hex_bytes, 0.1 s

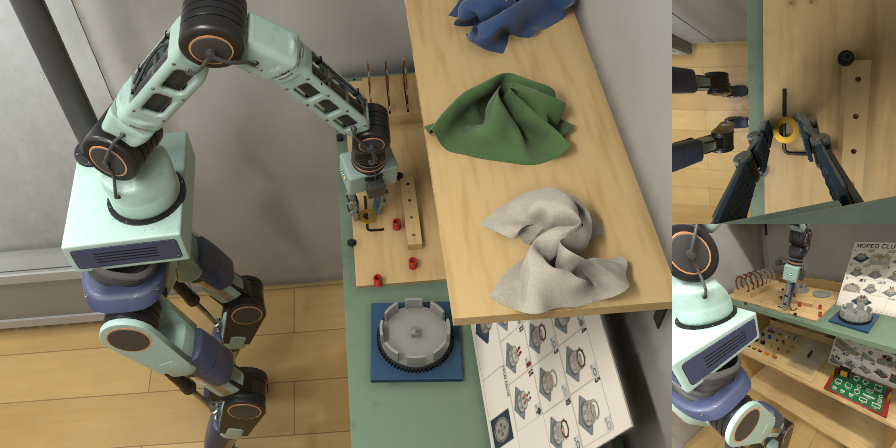R -51 1213 1027, -8 98 20, 95 2 30, 36. Base. Camera 2109, -7 77 63, 100 9 0

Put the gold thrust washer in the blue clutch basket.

7D57E87747C17E7810C90800800800
